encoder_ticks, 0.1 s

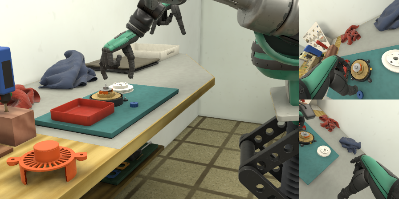R joints 50 77 -15 132 -106 91 -136, 429 -279 207, 0 0 -100, 100 0 0, 72, tips 15 -12 123, 16 105 124, 6 44 74, -10 40 67, -22 39 60. L joints 118 23 -108 105 69 -83 103, 521 26 109, 0 1 -100, -94 -34 0, 41, tips 15 -7 125, 15 -82 125, 6 -43 74, -10 -40 66, -21 -40 59. Torso joints 229. Base. Camera 170 1009 339, 24 -93 -28, -97 -24 -2
2616,2926,1873,3555,837,3084,506,72,15,-12,123,16,105,124,6,44,74,-10,40,67,-22,39,60,3396,2308,817,3238,2834,1101,3221,41,15,-7,125,15,-82,125,6,-43,74,-10,-40,66,-21,-40,59,229,0,0,2048

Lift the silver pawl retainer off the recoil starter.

2617,2926,1873,3554,837,3084,506,72,15,-12,123,16,106,124,6,44,74,-10,40,67,-21,39,61,3394,2326,802,3214,2811,1196,3108,35,15,-8,125,15,-77,125,6,-43,74,-10,-40,66,-21,-40,59,229,0,0,2048
